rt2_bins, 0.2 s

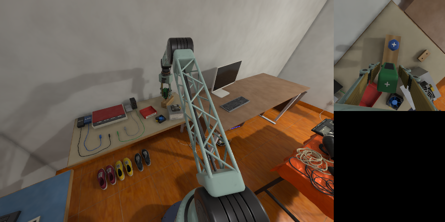R 1004 -305 143, 0 0 -100, -82 -58 0, 72. Camera 56 171 796, 68 -35 -64, -46 -89 0

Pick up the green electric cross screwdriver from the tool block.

0 128 128 128 128 128 126 208
